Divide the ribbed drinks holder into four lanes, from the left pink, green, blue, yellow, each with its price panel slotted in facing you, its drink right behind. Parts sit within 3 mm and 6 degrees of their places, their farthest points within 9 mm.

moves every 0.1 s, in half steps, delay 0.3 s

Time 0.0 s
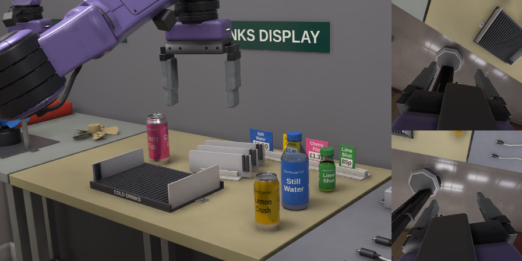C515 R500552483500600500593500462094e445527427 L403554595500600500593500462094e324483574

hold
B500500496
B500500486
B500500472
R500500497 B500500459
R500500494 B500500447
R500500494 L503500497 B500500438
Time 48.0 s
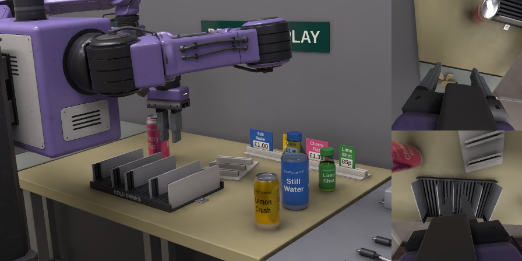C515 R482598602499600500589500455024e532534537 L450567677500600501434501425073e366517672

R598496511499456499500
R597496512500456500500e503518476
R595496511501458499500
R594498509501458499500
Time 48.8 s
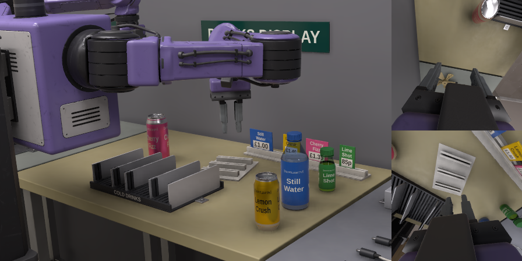C515 R519596606500600500600500509024e535540524 L450567677500600501434501425073e366516672

R603502512500458497500e497516516
R605504512500458497500
R611504514501456499500
R617508514501458499500
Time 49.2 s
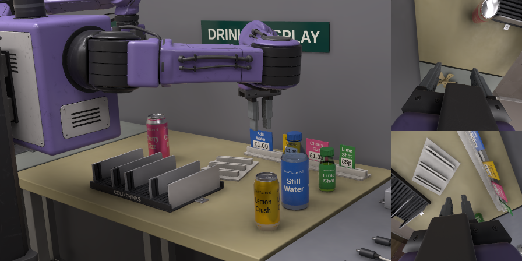C515 R537596608499600500593501537024e534542524 L450567677500600501434501425073e366516672

R613514515501464499500
R601520513501470499500e486514555
R570524509500480497500
R538524505500488497500
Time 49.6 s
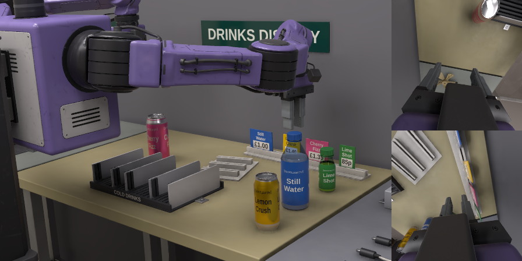C515 R559597610499600500579501561024e533545529 L450567677500600501434501425073e366516672

R514516502
hold
hold
hold
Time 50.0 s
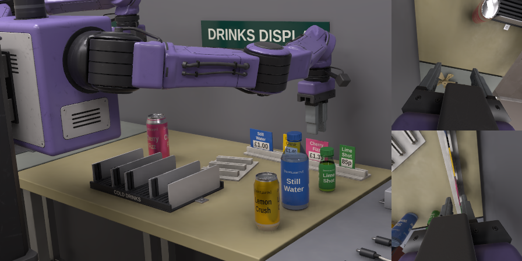C515 R571601611499600500571501570024e531547537 L450567677500600501434501425073e366516672

hold
R499512504
R499526504
R497540503
R499542501
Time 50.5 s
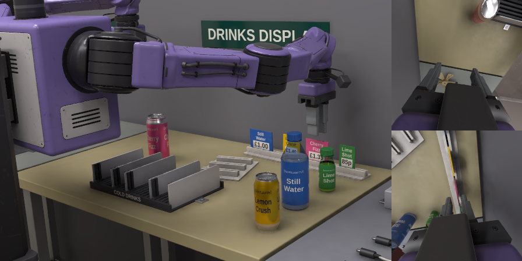C515 R571602611500600500571500570024e531547538 L450567677500600501434501425073e366516672

R500534500
R500520500
R500508500
hold
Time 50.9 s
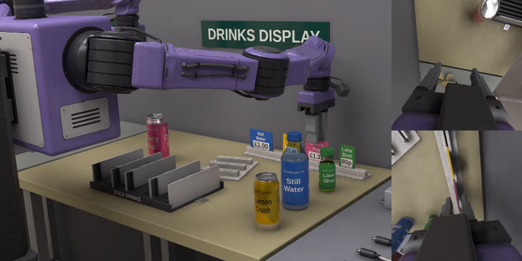C515 R571608612500600500571500570024e530549538 L450567677500600501434501425073e366516672

R500500500
R500500500500500500476
hold
hold
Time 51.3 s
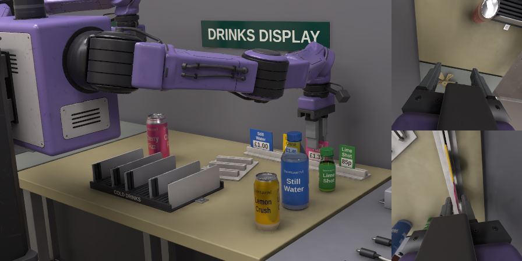C515 R571611612500600500571500570024e530550539 L450567677500600501434501425073e366516672

hold
hold
hold
R500488500
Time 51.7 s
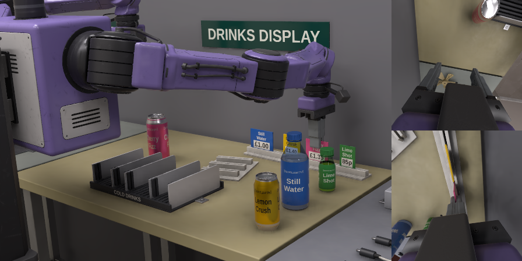C515 R571611612500600500571500570002e530550539 L450567677500600501434501425073e366516672

R500470500e501494496
R499440499e505482494
R494416497e508470494
R481396497e511458485
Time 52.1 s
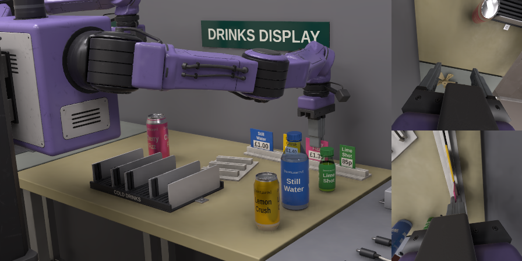C515 R571610612500600500571500570002e530550539 L450567677500600501434501425073e366516672

R467388495e510456480
R446392491
R426404490
R407422486499498501500
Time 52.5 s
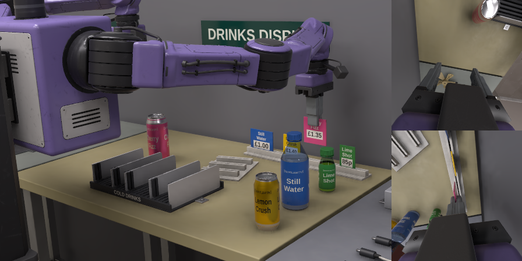C515 R569594612501600500571499570002e531545537 L450567677500600501434501425073e366516672

R394438483e508470464
R384454482e505476464
R380468481e504478471
R376482479499498501500e502480480
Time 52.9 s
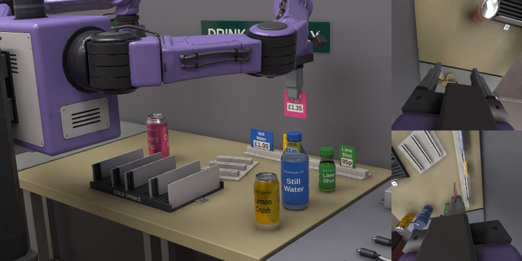C515 R555576610501600501571499571002e534537530 L450567677500600501434501425073e366516672

R374488481e501482484
R373496480e500484492
R374502481499498504500e499486501
R374508481e498488509
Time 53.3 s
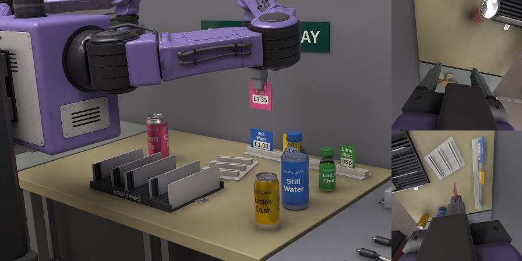C515 R532571606501600500570499571002e535532524 L450567677500600501434501425073e366516672

R374514481500498503500e497490516
R374518481499498501500e497490521
R374520481e495492533
R374524481499498501500e491496546
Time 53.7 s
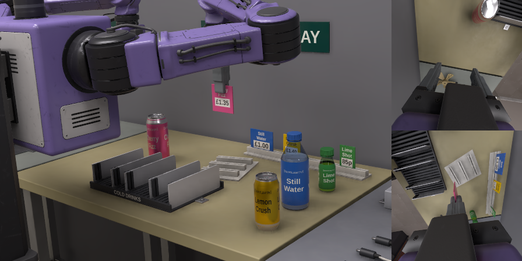C515 R509571603501600500569499572002e534530524 L450567677500600501434501425073e366516672

R374526481e488496552
R377530481e485498559
R379532479500498503500e478498566
R380536481e471498574
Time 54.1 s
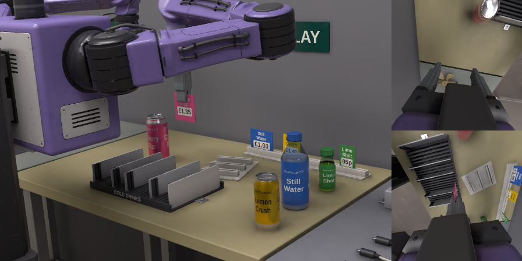C515 R486575600501600500569499573002e533528529 L450567677500600501434501425073e366516672

R380538481e463502583
R382542482500498500500e459506587
R386546483e448510590
R399550484e450516579
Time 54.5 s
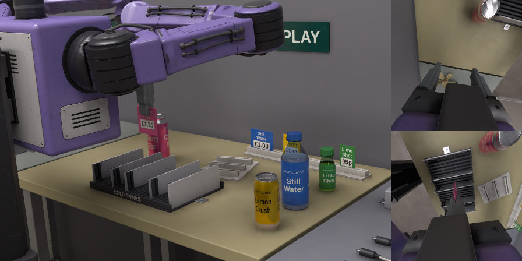C515 R463581596501600500568500573002e529527542 L450567677500600501434501425073e366516672

R417548487500498503500e457526563
R450542493e475526537
R479532497
R496518499
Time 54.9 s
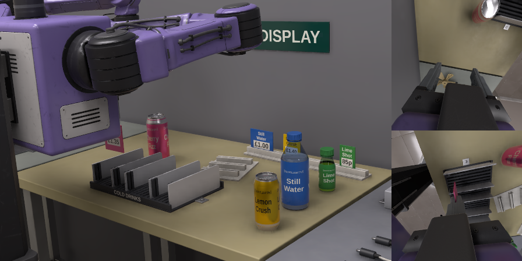C515 R443590593501600500567499574002e521528558 L450567677500600501434501425073e366516672

hold
R500502500
hold
hold
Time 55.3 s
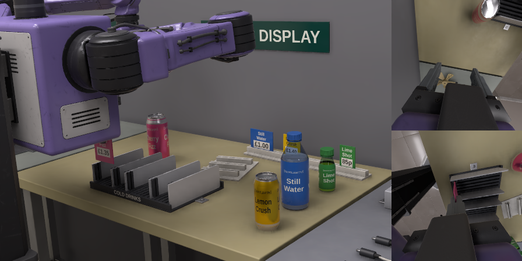C515 R439595592500600500567500574002e517532563 L450567677500600501434501425073e366516672

R501504499
R501510499
R501516499500502500500
R501520499
R500532500
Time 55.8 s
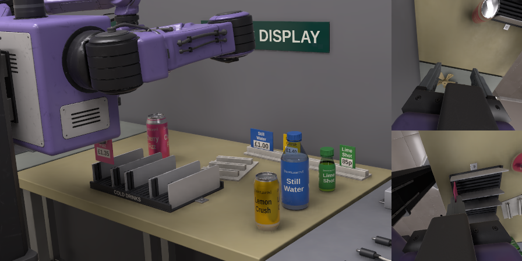C515 R439595592500600500567500574002e517533563 L450567677500600501434501425073e366516672

R500542500e500532503
R500544500e500536500
R500540500e501536499
R500528500
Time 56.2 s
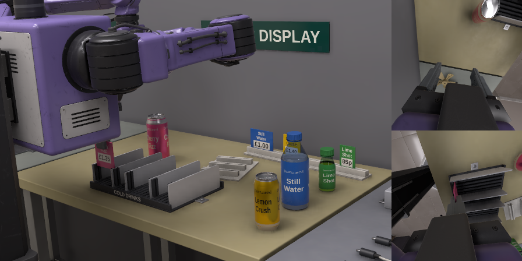C515 R439599592500600500568500574002e517534563 L450567677500600501434501425073e366516672

R500520500
R500510500
hold
hold
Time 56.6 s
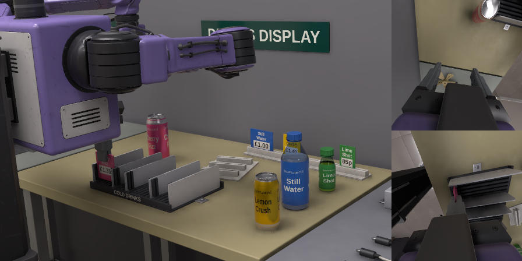C515 R439607592500600500568500574002e517541563 L450567677500600501434501425073e366516672

R500502500500500500522
hold
hold
hold
R500498497
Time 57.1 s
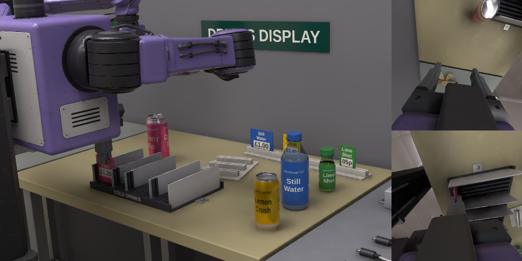C515 R439608592500600500568500574013e517541563 L450567677500600501434501425073e366516672

R500486497
R503470500
R513446501
R528432501e520460475
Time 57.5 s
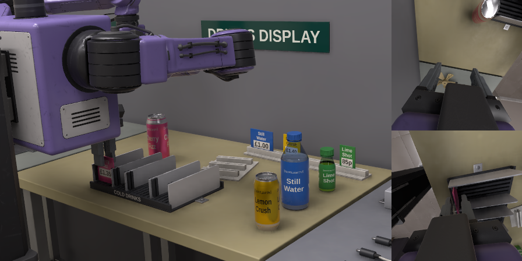C515 R439608592500600500568500574024e517541563 L450567677500600501434501425073e366516672

R565442502e544470443
R601462502e561492412
R623480504e561500396
R629490500500502500500e552506391
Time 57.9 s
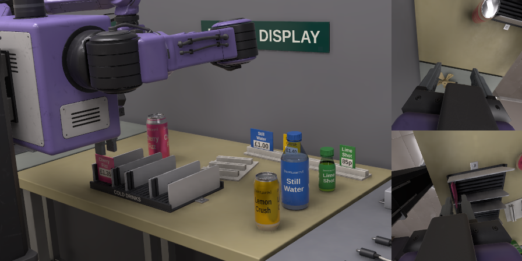C515 R441599592500600500568500574024e519535561 L450567677500600501434501425073e366516672

R629494503e544510392
R629494503e532514399
R629496503499502499500e525516407
R630500502
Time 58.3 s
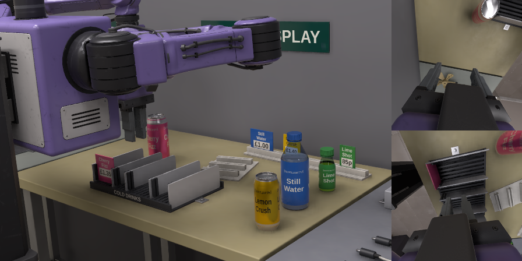C515 R462594593499600500568500574024e530534543 L450567677500600501434501425073e366516672

R632500503
R631500505501502499500
R629502503e501508445
R629502503500502497500e499514459
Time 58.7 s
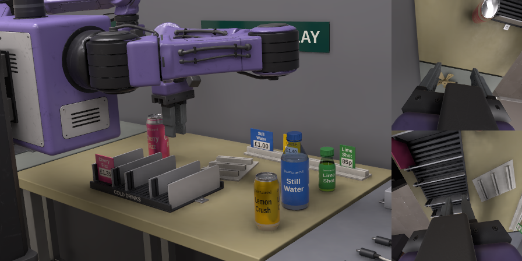C515 R486593593499600500569500573024e535537525 L450567677500600501434501425073e366516672

R629502503499502499500
R629504503
R629506503500502500500
R628506505501502499500e500508494
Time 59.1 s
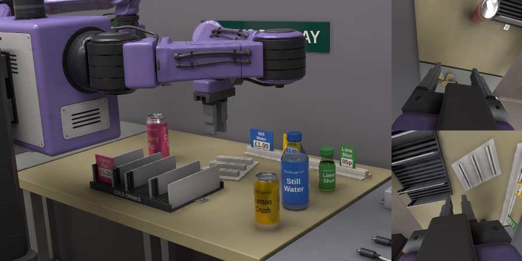C515 R510593594500600500569500572024e535539514 L450567677500600501434501425073e366516672

R628506505e500510506
R626506503500502497500e499514513
R626508503
R628510505500502497500
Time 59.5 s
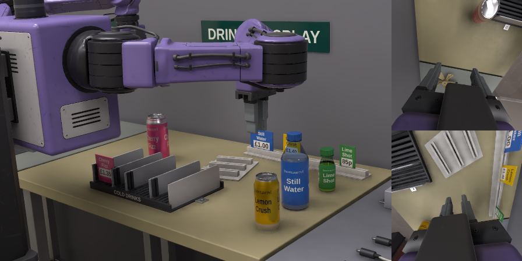C515 R534594595499600500570501571024e535540511 L450567677500600501434501425073e366516672

R628514505501504499500
R625516505
R619520505e495516565
R605522506
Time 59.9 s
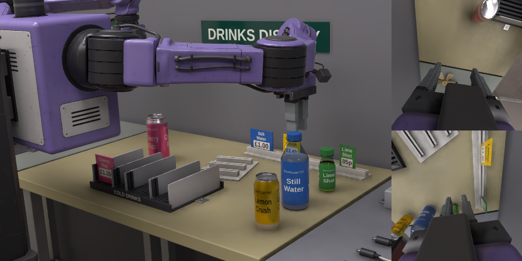C515 R558595595499600500571501571024e535541515 L450567677500600501434501425073e366516672

R572526503
R541524502
R514518502
R504508501
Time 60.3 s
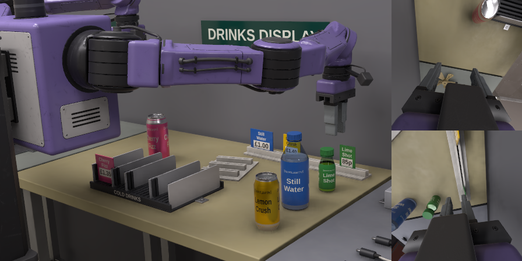C515 R581599596499600500572501570024e534544526 L450567677500600501434501425073e366516672

hold
hold
hold
hold
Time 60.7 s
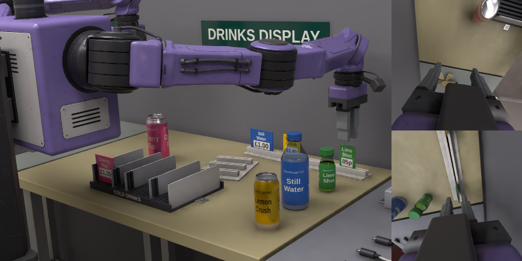C515 R586602596500600500572500570024e533545530 L450567677500600501434501425073e366516672

R500512503
R502526504
R500538503
R500542503
R500534500
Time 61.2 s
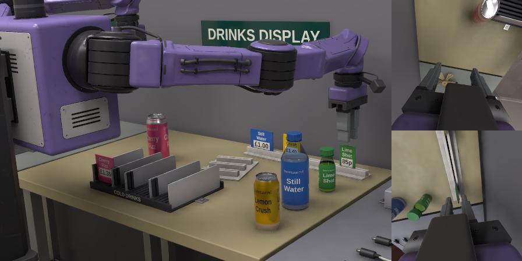C515 R586603596500600501572500570024e533545531 L450567677500600501434501425073e366516672

R500520500
R500508500
hold
hold
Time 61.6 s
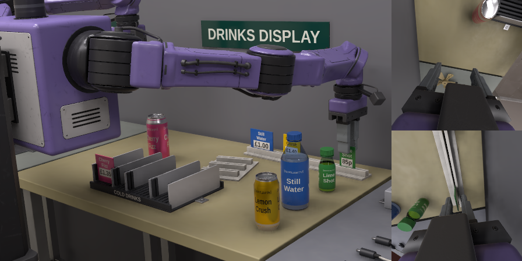C515 R586610596500600500572500570024e532547532 L450567677500600501434501425073e366516672

R500500500500500500476
hold
hold
hold
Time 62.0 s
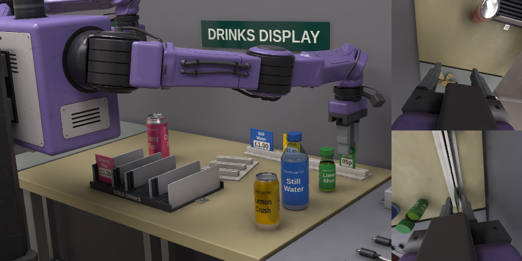C515 R586611596500600500572500570024e532548533 L450567677500600501434501425073e366516672

hold
hold
R500488500
R497472500
R486452498
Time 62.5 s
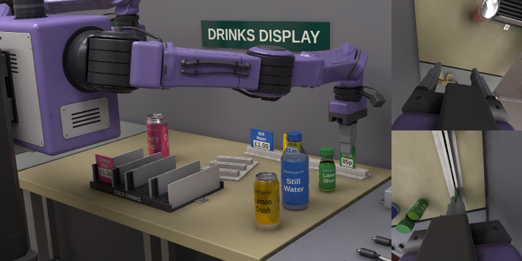C515 R586611596500600500572500570002e532548533 L450567677500600501434501425073e366516672

R466438496e511482461
R434442492e513488441
R403456488499498501500
R385472485
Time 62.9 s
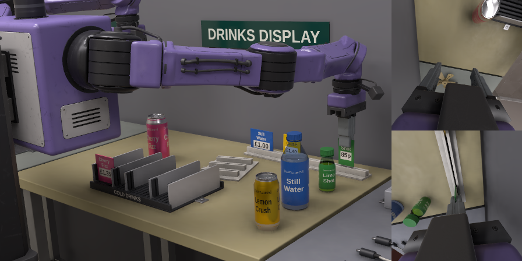C515 R585605596500600501572499570002e533546531 L450567677500600501434501425073e366516672

R379478485
R378482486
R376484488499498501500e499492462
R376486488e498494466
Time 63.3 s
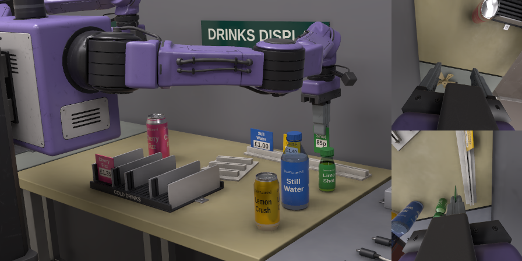C515 R567597594501600500571499570002e535543518 L450567677500600501434501425073e366516672

R378488486500498503500e499492475
R378488486500498503500e499488480
R378488486e499490489
R378488486499498501500e500492497
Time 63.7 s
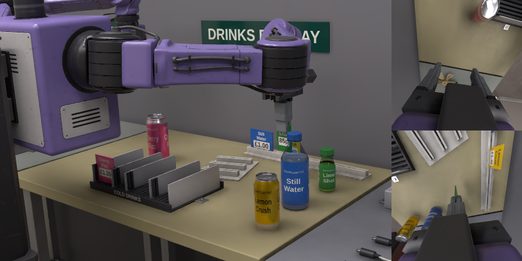C515 R545594592501600500571499571002e535541509 L450567677500600501434501425073e366516672

R378490486e501492511
R376492488499498501500e502490518
R376494488e503490527
R375494487500498503500e503490535
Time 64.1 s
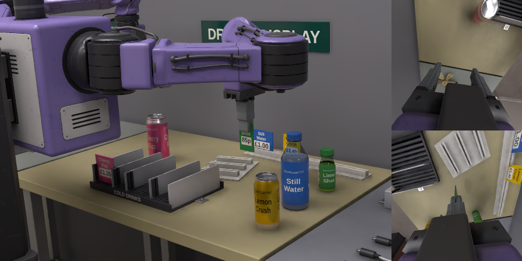C515 R519591589501600501570499572002e535538507 L450567677500600501434501425073e366516672

R375494487e502488542
R378494486499498501500e501486555
R378496486499498501500e498484568
R378498486e494482578
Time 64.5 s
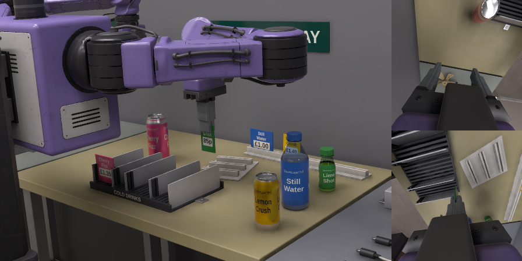C515 R499590587501600501569499572002e535537511 L450567677500600501434501425073e366516672

R378500486499498501500e488486591
R378500486
R379506488501498501500
R393514490501498501500
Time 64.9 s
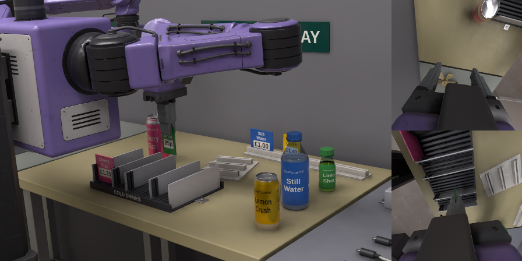C515 R476590585501600500568500573002e535534523 L450567677500600501434501425073e366517671

R413520492e467502581
R447522496e476512551
R477522498e491520522
R496514499
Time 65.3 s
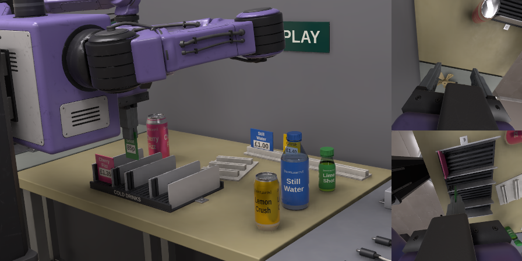C515 R455591583501600500568499574002e530530542 L450567677500600501434501425073e366516672

hold
hold
hold
R500506500500498500500
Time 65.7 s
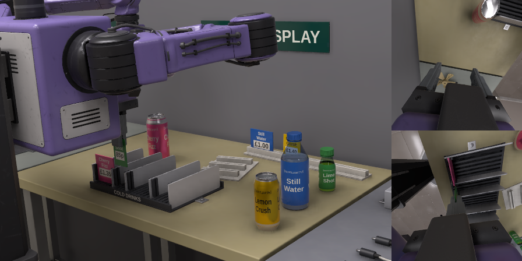C515 R450595582500600500568500574002e527533549 L450567677500600501434501425073e366516672

R500510500
R500516500
R500520500
R500532500
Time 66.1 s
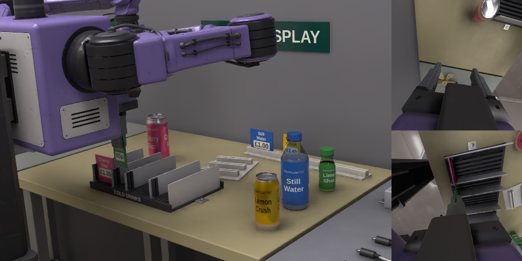C515 R450596582500600500567500574002e527534549 L450567677500600501434501425073e366516672

R500542500e500534500
R500544500e500536500
R500540500e501532499
R500530500e497524500
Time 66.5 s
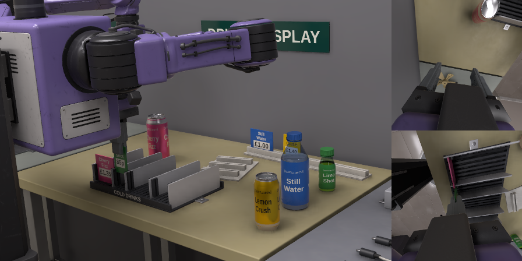C515 R450600582500600500567500574002e527536549 L450567677500600501434501425073e366516672

R500522500
hold
hold
hold
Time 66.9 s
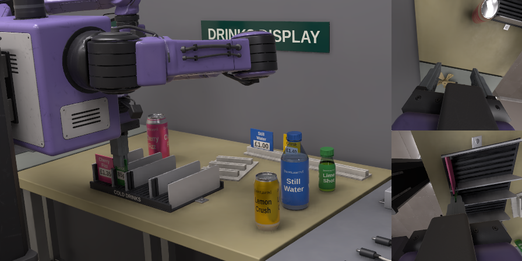C515 R450607582500600500567500574002e527542549 L450567677500600501434501425073e366516672

R501502499500500500522
hold
hold
R500500500
R500494500
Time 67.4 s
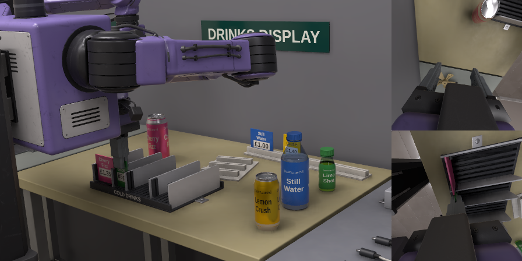C515 R450608582500600500567500574003e527543549 L450567677500600501434501425073e366516672

R500482500
R503460503
R510438504e507456493
R533432514e515458471 Le501498499
